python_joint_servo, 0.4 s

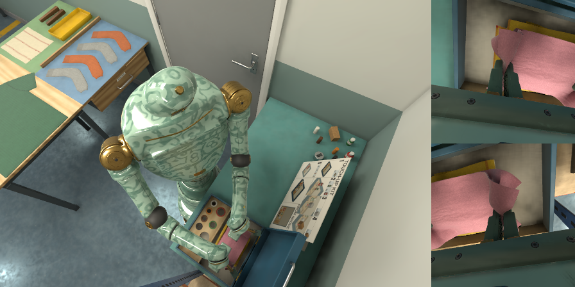R joints 40 4 -41 66 62 -111 41, 497 -84 74, 3 3 -100, 49 -87 -1, 4. L joints 25 -6 -32 79 49 -125 106, 430 44 74, 4 2 -100, 49 -87 0, 5. Torso joints 447. Base. Camera 524 -51 1288, -41 16 -90, 47 88 -6
right.servo_j([0.698, 0.068, -0.713, 1.148, 1.084, -1.931, 0.716])
right.gripper.move(0.004)
left.servo_j([0.443, -0.105, -0.559, 1.386, 0.851, -2.187, 1.849])
left.gripper.move(0.005)
torso.move(0.447)
base.move(0.000, 0.000, 0.000)

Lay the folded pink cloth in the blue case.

right.servo_j([0.725, 0.032, -0.740, 0.993, 1.032, -1.825, 0.640])
right.gripper.move(0.000)
left.servo_j([0.465, -0.089, -0.578, 1.279, 0.842, -2.067, 1.793])
left.gripper.move(0.000)
